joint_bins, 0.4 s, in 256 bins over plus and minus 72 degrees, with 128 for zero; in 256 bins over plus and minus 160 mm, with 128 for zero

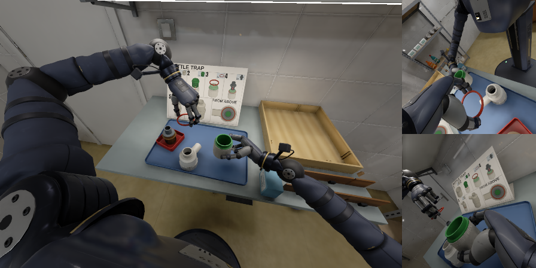R joints 44 33 -66 109 -93 22 -132, 434 104 122, -41 88 -24, 90 43 0, 61, tips 15 8 125, 24 83 125, 6 84 125, -10 42 56, -22 42 50. L joints 110 67 -102 102 133 -81 -70, 435 267 204, 0 0 -100, 23 97 0, 63, tips 15 -7 125, 24 -84 125, 6 -85 125, -10 -41 60, -22 -40 54. Torso joints 624. Camera 121 37 535, 60 31 -74, 46 -89 0

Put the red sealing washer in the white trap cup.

128 128 128 128 128 128 128 122 129 127 129 128 128 128 128 128 128 128 128 128 128 128 128 134 110 127 134 131 142 147 127 128 128 128 128 128 128 128 128 128 128 128 128 128 128 128 127
